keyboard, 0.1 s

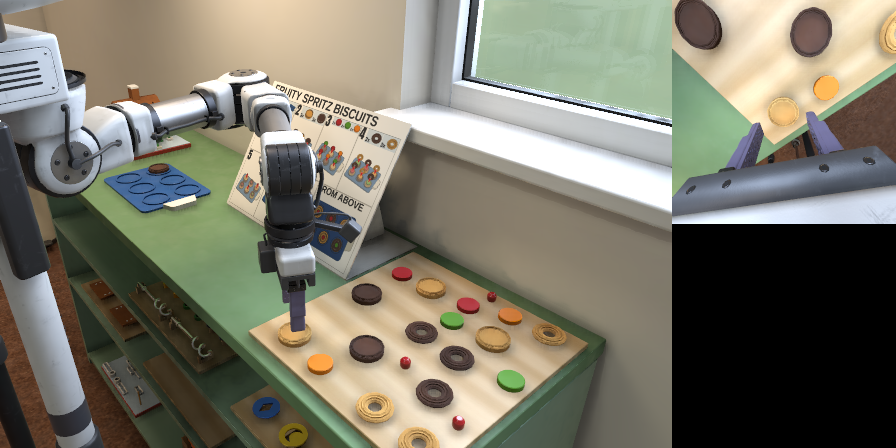R -62 494 674, 0 100 1, 24 1 -97, 61. Camera 560, 0 46 89, 100 0 0

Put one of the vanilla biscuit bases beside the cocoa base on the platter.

> f5
